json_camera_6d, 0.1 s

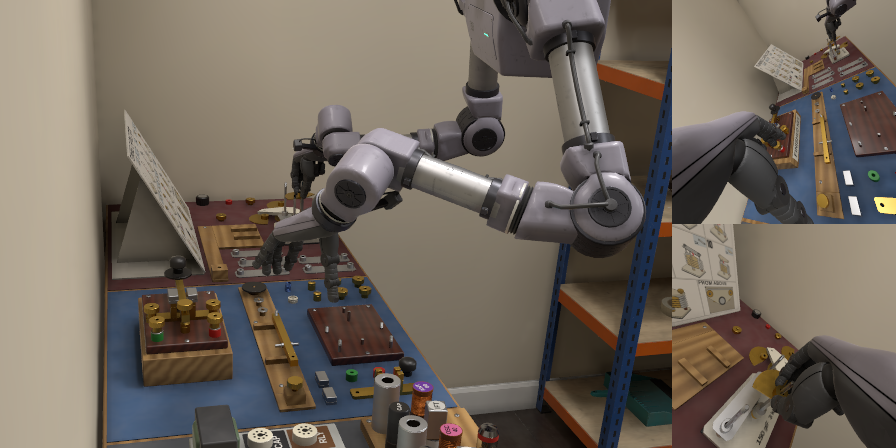R -80 -77 1976, -11 92 38, -41 -39 82, 11, tips 16 35 123, 22 62 125, 5 61 124, -12 43 56, -28 40 51. L -43 84 1255, -8 92 38, 67 33 -67, 96, tips 15 12 123, 26 -105 124, 5 -106 125, -16 -106 122, -40 -102 103. Base. Camera 721, 5 -94 -34
{"right": {"position": [-0.080, -0.077, 1.976], "rotation": [-0.905, 0.062, -0.422, -0.411, -0.388, 0.825], "gripper": 0.011, "thumb": [0.016, 0.035, 0.123], "index": [0.022, 0.062, 0.125], "middle": [0.005, 0.061, 0.124], "ring": [-0.012, 0.043, 0.056], "little": [-0.028, 0.040, 0.051]}, "left": {"position": [-0.043, 0.084, 1.255], "rotation": [0.740, -0.197, 0.643, 0.668, 0.333, -0.666], "gripper": 0.096, "thumb": [0.015, 0.012, 0.123], "index": [0.026, -0.105, 0.124], "middle": [0.005, -0.106, 0.125], "ring": [-0.016, -0.106, 0.122], "little": [-0.040, -0.102, 0.103]}, "base": [0.000, 0.000, 0.000]}

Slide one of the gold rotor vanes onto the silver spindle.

{"right": {"position": [-0.080, -0.077, 1.977], "rotation": [-0.771, 0.141, -0.620, -0.625, -0.352, 0.697], "gripper": 0.000, "thumb": [0.018, 0.058, 0.113], "index": [0.021, 0.047, 0.119], "middle": [0.005, 0.051, 0.120], "ring": [-0.012, 0.043, 0.056], "little": [-0.027, 0.040, 0.051]}, "left": {"position": [-0.043, 0.084, 1.255], "rotation": [0.740, -0.197, 0.643, 0.668, 0.333, -0.666], "gripper": 0.096, "thumb": [0.015, 0.012, 0.123], "index": [0.026, -0.105, 0.124], "middle": [0.005, -0.106, 0.125], "ring": [-0.016, -0.106, 0.122], "little": [-0.040, -0.102, 0.103]}, "base": [0.000, 0.000, 0.000]}
